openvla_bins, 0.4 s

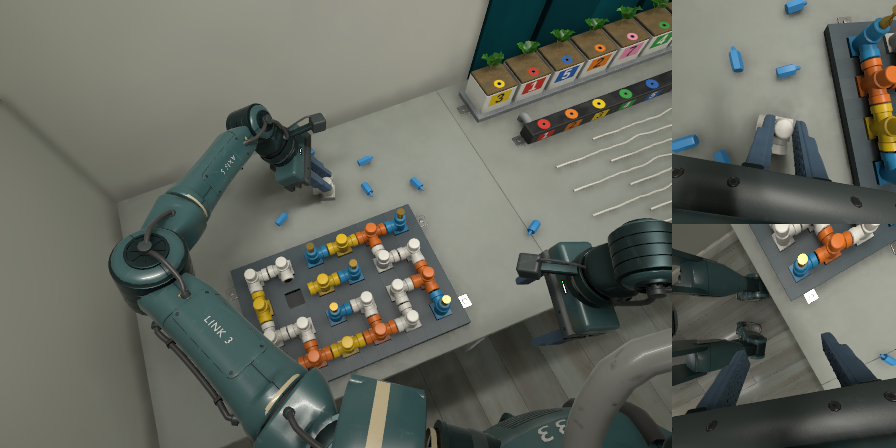R 288 123 625, -15 44 89, -8 -90 43, 80. L -23 -88 864, 57 35 75, 2 90 -44, 21. Base. Camera 798, -6 -44 -90

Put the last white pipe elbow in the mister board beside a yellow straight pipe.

128 128 128 128 128 128 184 127 124 117 128 129 130 40 128 128 128
